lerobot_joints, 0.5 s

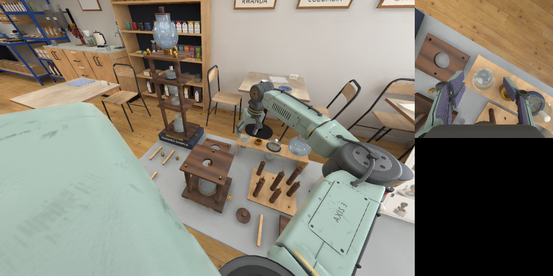R joints 10 100 -87 82 96 -85 18, 748 341 147, 10 14 -99, 82 -58 0, 78. Torso joints 619. Base. Head 48 42. Camera 212 62 615, 50 55 -67, 74 -67 0
{"j1.pos": 9.7, "j2.pos": 99.5, "j3.pos": -87.3, "j4.pos": 81.5, "j5.pos": 96.0, "j6.pos": -84.6, "j7.pos": 17.6, "grip.pos": 65, "t1.pos": 618.7, "forward.pos": 0.0, "left.pos": 0.0, "turn_left.pos": 0.0, "pan.pos": 47.7, "tilt.pos": 41.8}

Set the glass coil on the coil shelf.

{"j1.pos": 9.8, "j2.pos": 97.7, "j3.pos": -88.3, "j4.pos": 82.7, "j5.pos": 94.2, "j6.pos": -83.2, "j7.pos": 18.3, "grip.pos": 65, "t1.pos": 618.7, "forward.pos": -0.1, "left.pos": 0.0, "turn_left.pos": 0.0, "pan.pos": 47.6, "tilt.pos": 41.8}
